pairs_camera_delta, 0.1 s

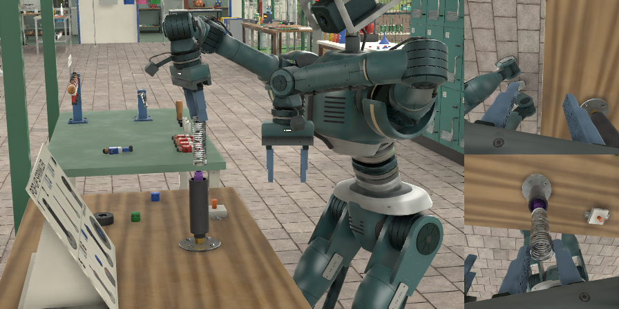R -78 -92 1797, 19 93 31, -50 -19 85, 31. L 120 48 1694, 1 98 21, -100 0 4, 60. Base. Camera 608, -1 -98 -21

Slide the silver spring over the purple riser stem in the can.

R: position x=-1 y=+6 z=+2 rotation rx=-0.2 ry=+0.1 rz=+0.1 grip=-5 | L: position x=+0 y=+0 z=+0 rotation rx=+0.0 ry=+0.0 rz=+0.1 | base forward=+0 left=+0 turn_left=+0.0
